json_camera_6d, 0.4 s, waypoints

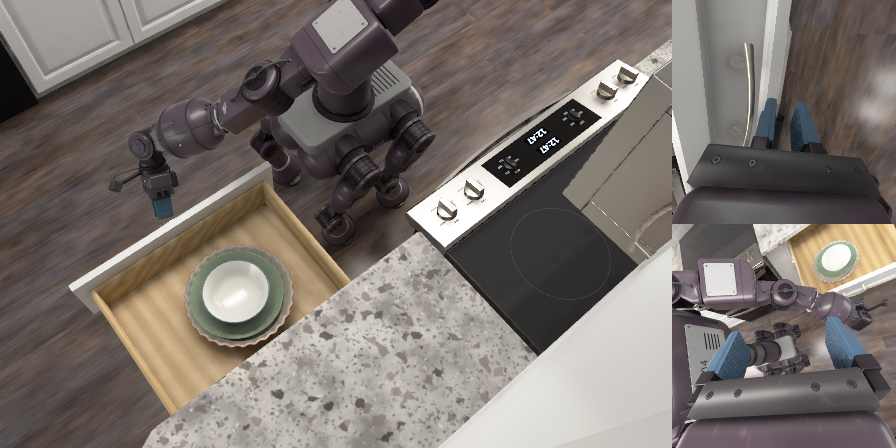R -312 -533 1109, 49 80 35, -85 53 -2, 94. L -428 -30 1502, 12 94 33, -49 -23 84, 21. Camera 1402, 4 -45 -89
{"right": {"position": [-0.312, -0.533, 1.109], "rotation": [0.206, 0.288, -0.935, -0.847, 0.531, -0.023], "gripper": 0.094}, "left": {"position": [-0.428, -0.030, 1.502], "rotation": [-0.861, 0.266, -0.433, -0.493, -0.234, 0.838], "gripper": 0.021}}

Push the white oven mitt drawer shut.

{"right": {"position": [-0.312, -0.533, 1.109], "rotation": [0.203, 0.290, -0.935, -0.847, 0.531, -0.019], "gripper": 0.094}, "left": {"position": [-0.405, -0.004, 1.494], "rotation": [-0.865, 0.259, -0.430, -0.489, -0.237, 0.840], "gripper": 0.000}}
